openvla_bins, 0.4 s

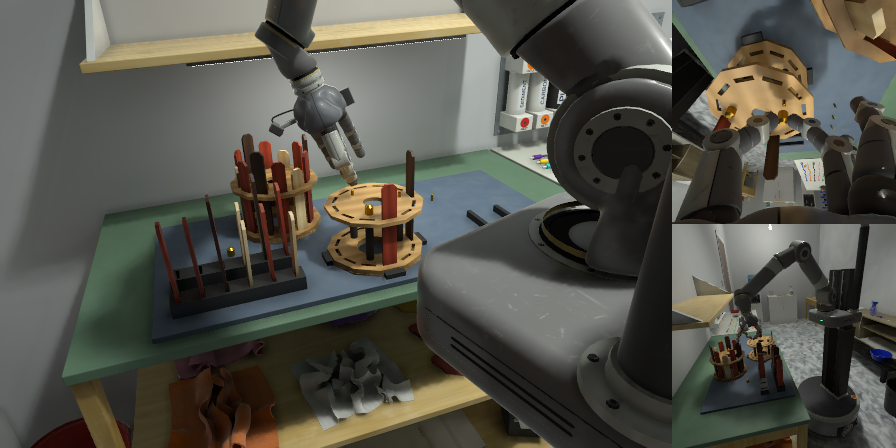R 26 -105 952, 41 80 43, -4 -45 89, 11, tips 0 -19 176, 30 95 176, 0 14 178, -30 95 176. Base. Camera 521, -6 -89 -46

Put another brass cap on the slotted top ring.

128 134 131 128 128 128 0 128 126 129 128 129 128 128 133 130 128 128 128 128 128 128
